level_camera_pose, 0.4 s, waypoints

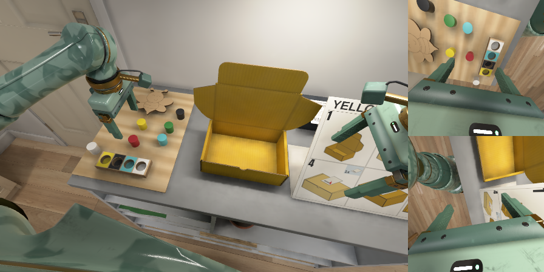R 271 326 172, -25 97 5, 19 0 98, 110. L -215 405 344, -1 100 0, -19 0 -98, 93. Base. Head 20 54. Camera 568, 0 81 58, 100 0 0
R568582293475597505519500598110 L446601336499600500481500402093 B500500500 E500500

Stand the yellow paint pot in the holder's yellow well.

R568582293475597505519499598110 L444615352499600500481500402058 E499500
